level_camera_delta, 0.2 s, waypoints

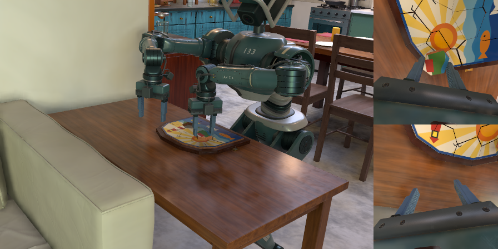R -100 498 1386, 0 100 0, 89 0 -45, 80. L 83 537 1351, 0 100 0, 96 0 27, 49. Base. Camera 605, 2 35 93, 100 -5 0

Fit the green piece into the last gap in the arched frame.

R482492501500500500500 L476500542501496501495 B500500500
